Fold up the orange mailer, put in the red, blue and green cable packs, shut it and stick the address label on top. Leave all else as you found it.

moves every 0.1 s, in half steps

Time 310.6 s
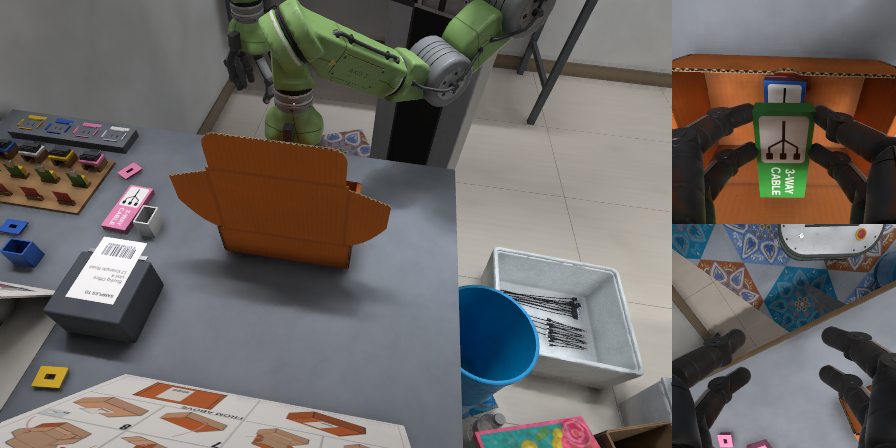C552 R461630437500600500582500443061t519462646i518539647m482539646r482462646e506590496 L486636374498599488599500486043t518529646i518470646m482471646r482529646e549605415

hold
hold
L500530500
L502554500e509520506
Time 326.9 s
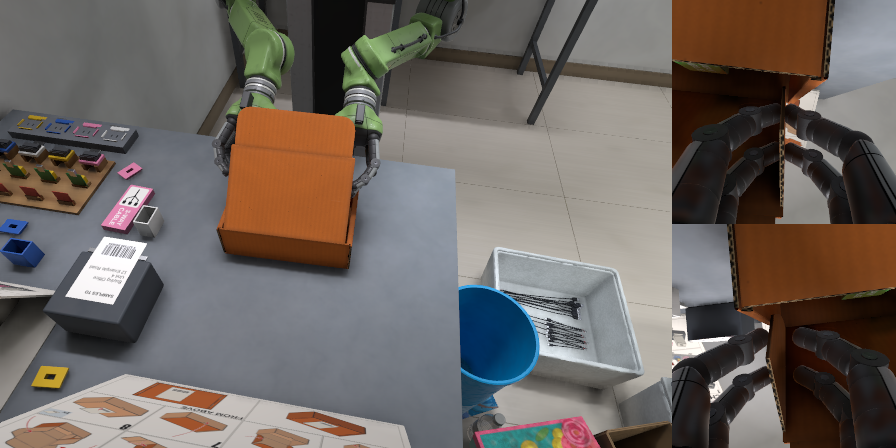C552 R461634376485542411598492480018t519481646i518515646m482516647r482484647e441606503 L510634369490542410599508493000t518505647i518493646m482493646r482506646e563612487

R507482544t500503500m500499500e473492529 Le500498500
R501478551504498501500t500504500e470492534 Le500496500
R489478549510496502500e479490538 Le500496500
R467484540517490506500e505488544 Le500496500
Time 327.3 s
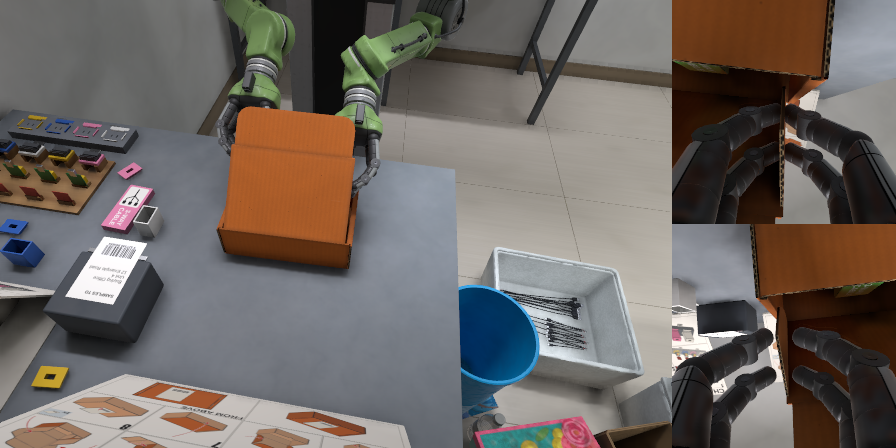C552 R461630386486545412598493481014t519485646i518515646m482515647r482485646e435604510 L510634369490542410599508493000t518505647i518493646m482493646r482506646e563611487

R456486531525486508500e530488541
R487474530530488504500e520498511 Le500496500
R529460537533494501500e496510472 Li500531479r500473484e500494500
R555446541533498499500e487518440 Le500504500
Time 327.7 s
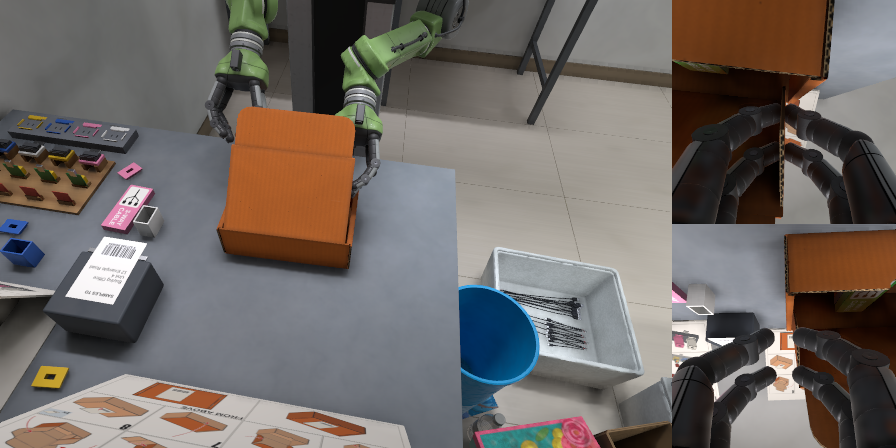C552 R458625394491561422599499488014t519485646i518515646m482515647r482485646e438603513 L510634369490542410599508493000t518505647i518493646m482493646r482506646e563610487

R563434540531500497500e497508420
R565424531531500497500e521494402 Le500504500
R565420512531500497500
R565426482534500495500
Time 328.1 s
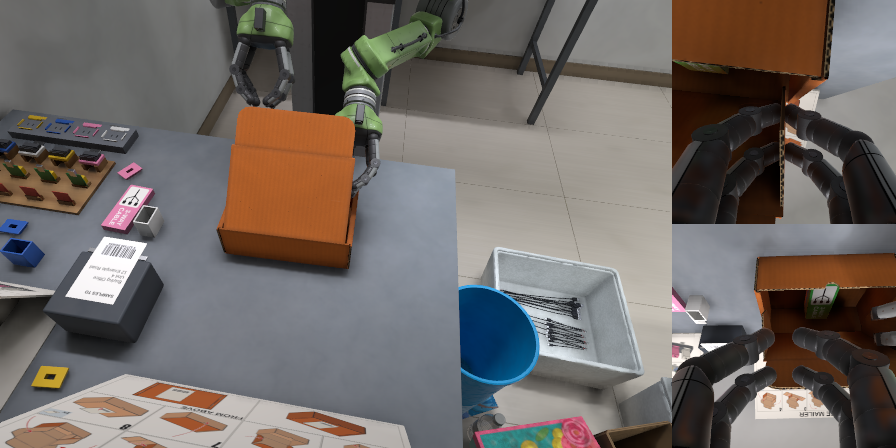C552 R471610400493577437599500489014t519485646i518515646m482515647r482485646e441603495 L510634369490542410599507493000t518505647i518493646m482493646r482506646e563611487

R563438455534502495500
R552468442527502498500
R537500443519500498500
R520528465515500497500
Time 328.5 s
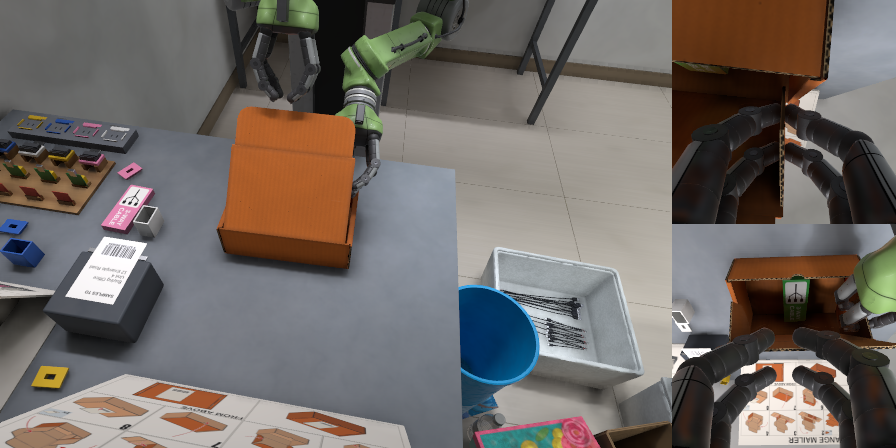C552 R482603390494588453599500488014t519485646i518515646m482515647r482485646e454593473 L510634369490542410599507493000t518505647i518493646m482493646r482506646e563611487

R507536487515500497500
R500528500 L500504500
R500512502502500498500
hold
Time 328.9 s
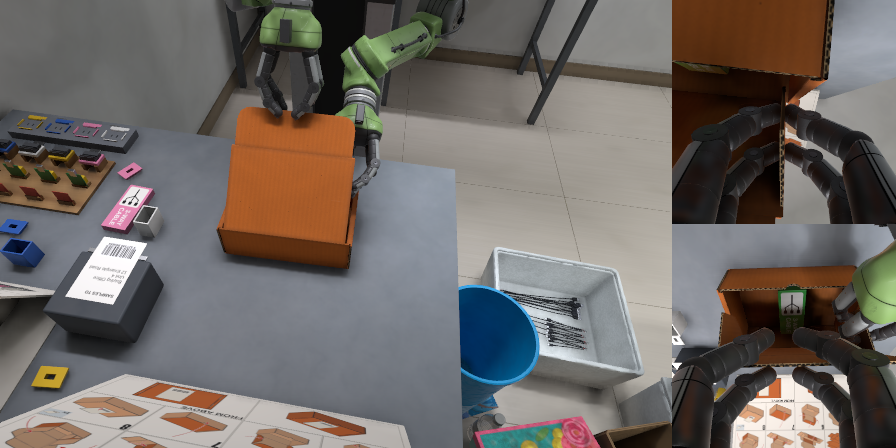C552 R483608389495591459599500488014t519485646i518515646m482515647r482485646e455592471 L510634369490542410599507493000t518505647i518493646m482493646r482506646e563611487

hold
Lt500483491i500525485m500524487r500479489
Lt500494497i500509496m500509496r500493497
Lt500501500i500499500m500499500r500501500
Lt500501500i500499500m500499500r500501500
Lt500501500i500498500m500499500r500501500
